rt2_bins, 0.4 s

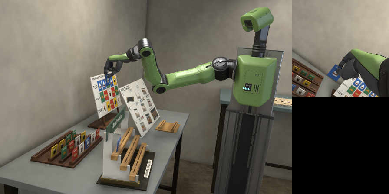R 459 -621 353, 3 -35 -94, 21 -91 35, 0, tips 21 48 121, 21 60 126, 5 34 76, -9 33 67. Base. Camera 1479 72 552, -88 -42 -23, -45 89 7

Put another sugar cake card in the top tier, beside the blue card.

0 129 129 128 128 128 128 255 128 128 128 128 128 128 128 128 128 128 128 128 122 128 143
